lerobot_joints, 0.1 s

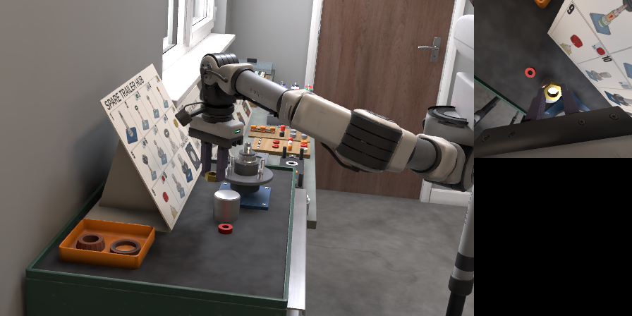R joints -58 107 80 98 72 97 -102, 737 51 108, 1 0 -100, 85 -53 1, 29. Torso joints 648. Base. Camera 582 1265 567, 8 -94 -33, -99 -11 7
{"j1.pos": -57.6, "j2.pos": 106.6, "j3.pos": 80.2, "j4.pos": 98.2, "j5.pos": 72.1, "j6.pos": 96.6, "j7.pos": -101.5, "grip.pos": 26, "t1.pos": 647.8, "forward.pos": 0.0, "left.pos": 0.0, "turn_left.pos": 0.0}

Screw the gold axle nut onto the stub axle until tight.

{"j1.pos": -55.7, "j2.pos": 111.4, "j3.pos": 77.7, "j4.pos": 98.5, "j5.pos": 66.9, "j6.pos": 97.9, "j7.pos": -115.7, "grip.pos": 0, "t1.pos": 647.7, "forward.pos": -0.1, "left.pos": 0.0, "turn_left.pos": 0.0}
